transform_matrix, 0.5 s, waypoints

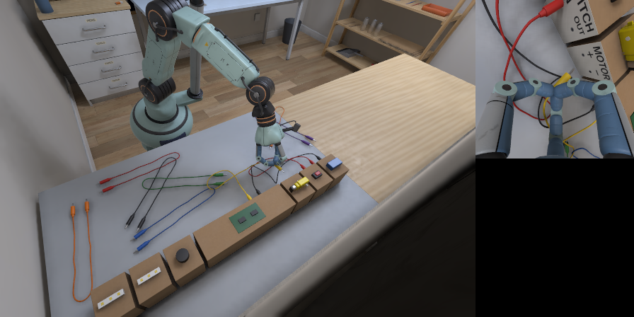R 592 190 53, 50 2 -87, 44 -87 23, 1, tips 0 -9 132, 7 3 129, -6 6 134. Base. Camera 885 -189 636, -50 38 -78, 54 84 6
matrix: 0.745 0.442 0.500 0.592 0.500 -0.866 0.021 0.190 0.442 0.235 -0.866 0.053; gripper: 0.001; thumb: 0.000 -0.009 0.132; index: 0.007 0.003 0.129; middle: -0.006 0.006 0.134
base: 0.000 0.000 0.000

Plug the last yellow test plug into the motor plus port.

matrix: 0.767 0.354 0.535 0.611 0.417 -0.909 0.004 0.201 0.488 0.220 -0.845 0.047; gripper: 0.000; thumb: 0.000 -0.004 0.129; index: 0.005 0.003 0.128; middle: 0.001 -0.001 0.128
